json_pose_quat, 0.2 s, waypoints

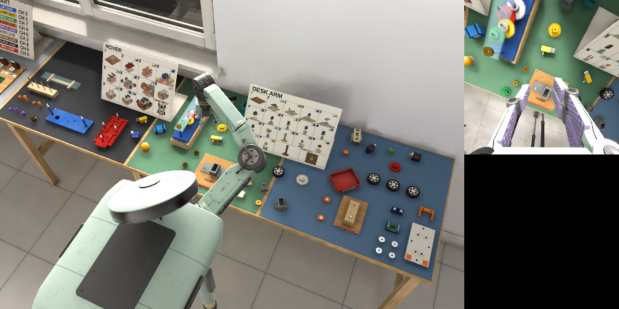R 732 151 233, 1 2 -100, 42 -91 -1, 43. Base. Camera -279 -469 1669, 51 26 -82, 41 -91 -3
{"arm": {"position": [0.732, 0.151, 0.233], "rotation": [0.008, -0.977, -0.213, -0.005], "gripper": 0.043}, "base": [0.000, 0.000, 0.000]}

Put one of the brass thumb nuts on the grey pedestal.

{"arm": {"position": [0.775, 0.182, 0.245], "rotation": [0.009, -0.949, -0.316, -0.013]}}
